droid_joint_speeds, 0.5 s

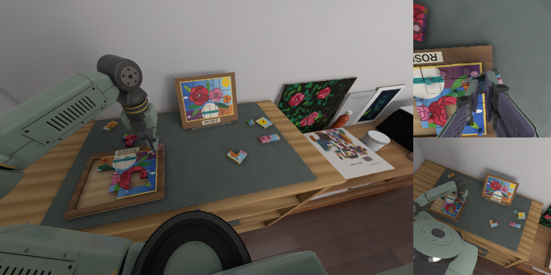R joints -80 105 69 120 66 100 -41, 591 109 89, 0 -1 -100, -6 -100 1, 9. Torso joints 606. Base. Camera 234 -16 465, 67 -14 -73, -20 -98 0

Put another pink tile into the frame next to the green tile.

[-0.55, 0.00, 0.08, -0.13, 0.07, -0.02, 1.11, 1.00, 0.000, 0.000, 0.000, 0.000]
